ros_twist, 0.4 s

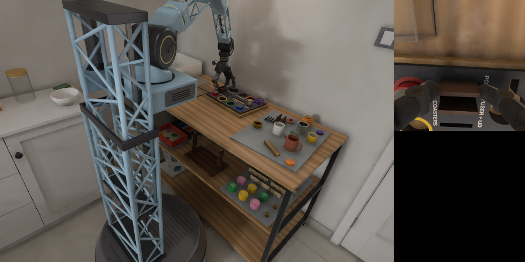R 791 282 846, 0 -1 -100, 100 -9 0, 50, tips 0 -39 175, 30 95 176, 0 35 178, -30 95 176. Base. Camera -413 -721 1499, 59 59 -55, 73 -68 5

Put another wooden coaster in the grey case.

twist: {linear: {x: 0.000, y: 0.000, z: 0.000}, angular: {x: 0.00, y: 0.00, z: 0.00}}
gripper: {position: 0.054}
thumb: {thumb_x: 0.000, thumb_y: -0.036, thumb_z: 0.008}
index: {index_x: 0.000, index_y: 0.000, index_z: 0.000}
middle: {middle_x: 0.000, middle_y: 0.046, middle_z: 0.012}
ring: {ring_x: 0.000, ring_y: 0.000, ring_z: 0.000}
cmd_vel: {linear: {x: 0.000, y: 0.000}, angular: {z: 0.000}}
